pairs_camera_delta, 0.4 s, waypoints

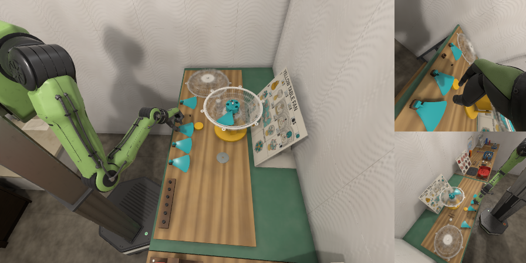R -88 -29 1000, 47 60 65, 22 -79 57, 15, tips 15 26 124, 15 68 125, 6 43 74, -10 40 66. Base. Camera 887, -7 -61 -79

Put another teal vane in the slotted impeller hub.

position x=-41 y=+69 z=+19 rotation rx=-3.9 ry=-3.7 rz=-5.1 grip=+1 thumb thumb_x=+0 thumb_y=+0 thumb_z=+0 index index_x=+0 index_y=+0 index_z=+0 middle middle_x=+0 middle_y=+0 middle_z=+0 ring ring_x=+0 ring_y=+0 ring_z=+0 | base forward=+0 left=+0 turn_left=+0.0
